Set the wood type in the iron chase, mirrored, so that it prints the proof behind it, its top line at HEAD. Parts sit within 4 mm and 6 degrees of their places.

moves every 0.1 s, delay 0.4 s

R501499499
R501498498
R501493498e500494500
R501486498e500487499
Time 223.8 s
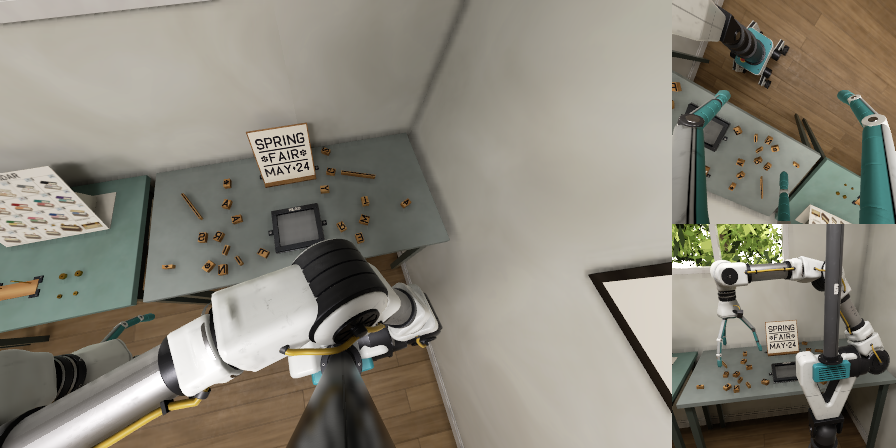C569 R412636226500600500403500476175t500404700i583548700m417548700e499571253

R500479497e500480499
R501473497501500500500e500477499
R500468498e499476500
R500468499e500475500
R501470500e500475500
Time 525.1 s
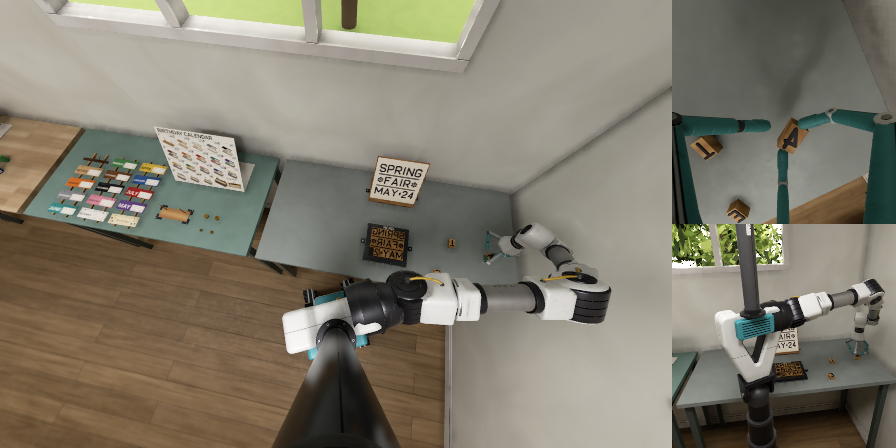C569 R675769313501600500530500405043t500474671i525513672m474513672e636638254

R418498503499482501500
R418498502499482500500
R418499503500482500500e501502513
R418499503500482501500
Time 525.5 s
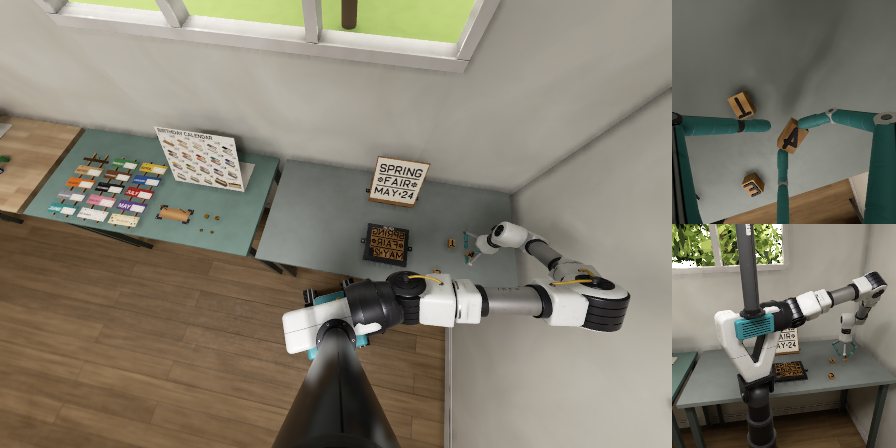C569 R648769314501600500549499413043t500474671i525513672m474513672e635631252

R418499503499482501500
R418499503499482501500
R418499503499481500500
R418499503499482500500
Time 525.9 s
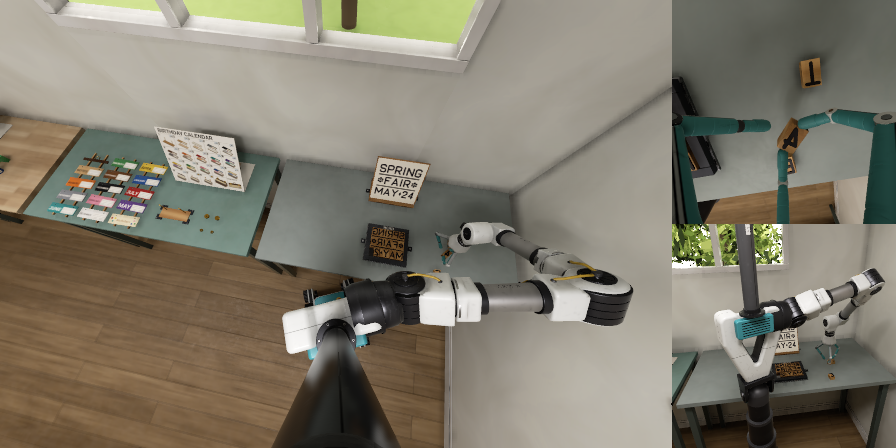C569 R620769315502600500568499426043t500474671i525513672m474513672e635630256

R418499502499482500500
R418499502500482500500
R418499502500482500500
R420499502500482500500
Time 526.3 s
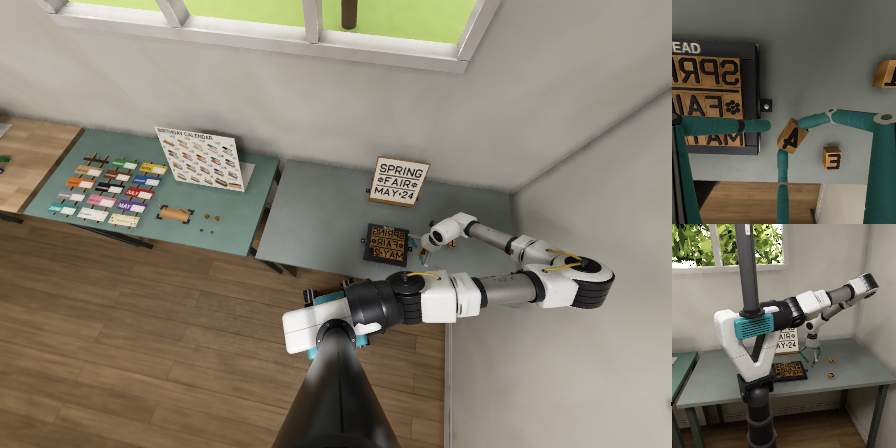C569 R591769316501600499583498444043t500474671i525513672m474513672e636638267

R426503502500483500500
R434506502500485499500
R446508501500488499500e475544542
R459508500500491500500e476531532
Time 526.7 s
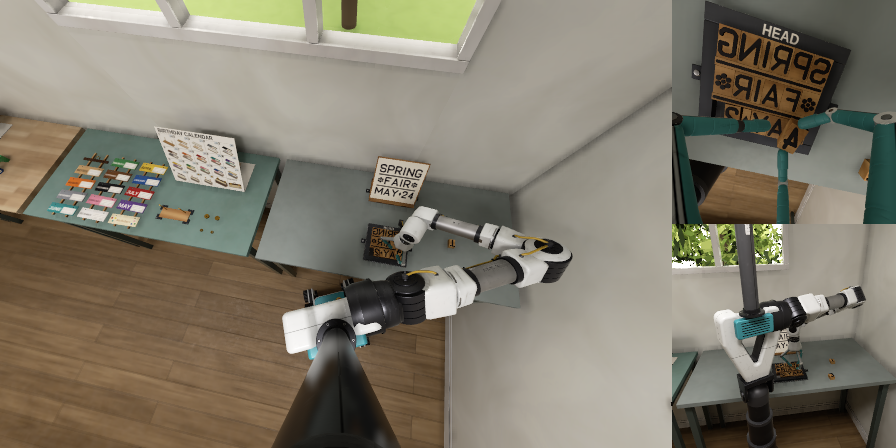C569 R562769316502600499593498463043t500474671i525513672m474513672e634657285

R473507499500494500500
R484504499
hold
R497500499
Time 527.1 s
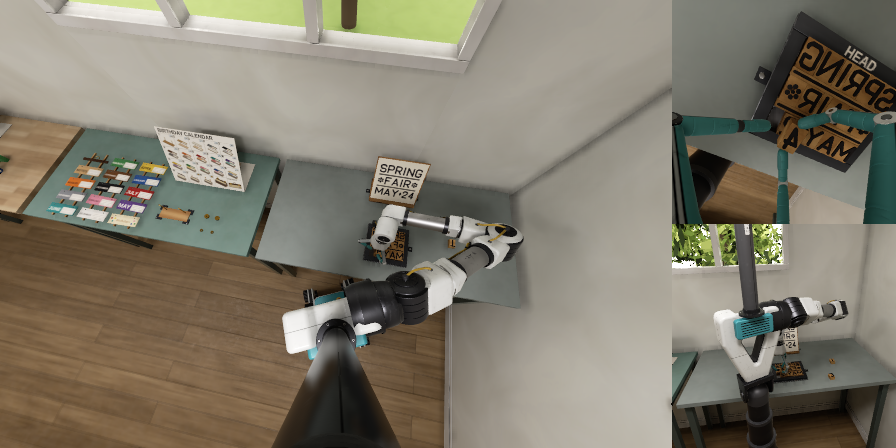C569 R543771317502600499598498479043t500474671i525513672m474513672e624675301

hold
hold
hold
hold
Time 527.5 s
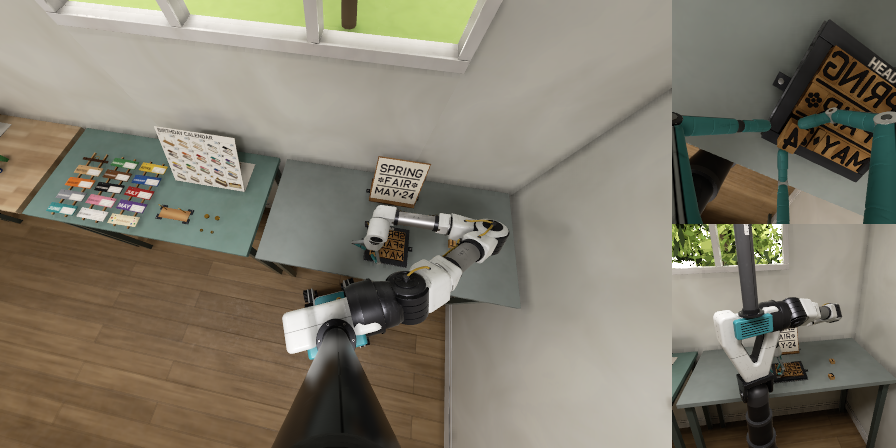C569 R539773317502600499598498481043t500474671i525513672m474513672e622678304

hold
hold
hold
R500499498
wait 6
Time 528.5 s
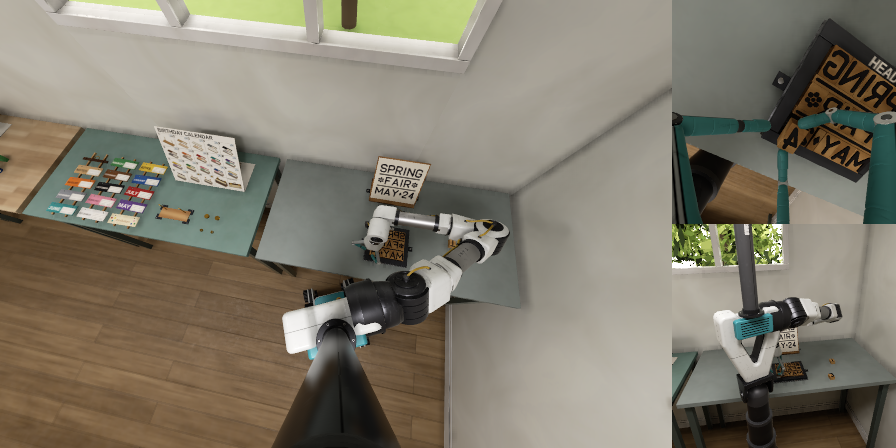C569 R539773317502600499598498481043t500474671i525513672m474513672e622678304

hold
R499499499500499500500
R497501500
R495504500501499500500
R495506500
R497506499
R501504499
R504502499
R505500500
